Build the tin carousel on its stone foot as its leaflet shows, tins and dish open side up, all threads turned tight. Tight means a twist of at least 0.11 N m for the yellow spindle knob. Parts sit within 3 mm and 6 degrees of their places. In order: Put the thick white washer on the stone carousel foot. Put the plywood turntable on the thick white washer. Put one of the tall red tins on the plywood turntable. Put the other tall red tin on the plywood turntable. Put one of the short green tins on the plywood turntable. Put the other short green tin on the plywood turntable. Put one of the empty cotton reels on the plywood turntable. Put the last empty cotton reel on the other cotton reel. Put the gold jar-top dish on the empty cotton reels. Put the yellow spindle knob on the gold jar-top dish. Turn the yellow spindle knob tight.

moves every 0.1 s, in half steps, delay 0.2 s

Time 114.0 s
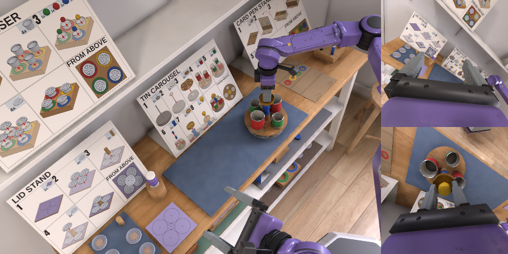C552 R537745470500600500486500401037e621692478 L487673328430526566553456573094e565681221

R500500500500412500500
R500500500500380500500
R500500500500368500500
R500500500500366500500
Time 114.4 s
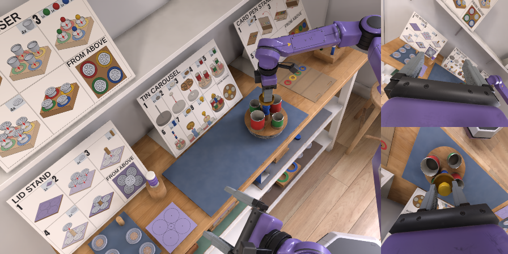C552 R537745470500600500508500400037e621692478 L487673328430526566553456573094e565681221

R500500500500364500500
R500500500500364500500e496504500
R500500500500364500500
R502500500500366500500
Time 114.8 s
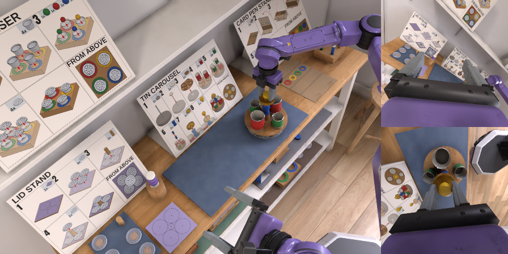C552 R537745470500600500577500437037e621691477 L487673328430526566553456573094e565681221

R500498500500366500500
R500500500500366500500
R500500500500364500500
R500500500500364500500
